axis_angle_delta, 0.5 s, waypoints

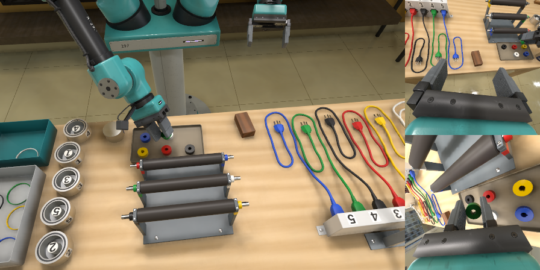R 658 -27 95, 51 40 -76, -17 -82 -55, 31. L 458 314 236, 84 -18 -51, -23 -97 -4, 94. Camera 1096 18 714, -56 9 -83, 14 99 2

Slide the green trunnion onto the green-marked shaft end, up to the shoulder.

right position: 5.3 -9.8 1.8; rotation: 0.99 -0.01 -0.17 32.4; gripper: 0.0
left position: 0.0 0.0 0.0
